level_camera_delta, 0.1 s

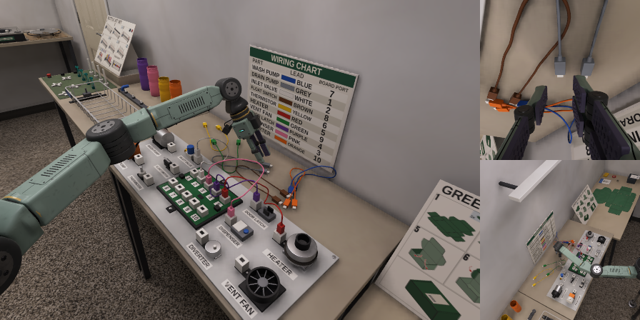R 87 517 783, 47 87 -14, 30 0 96, 30. Base. Camera 1450, 2 57 82, 100 -3 0

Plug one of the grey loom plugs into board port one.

R500536500501499502500 B500500500
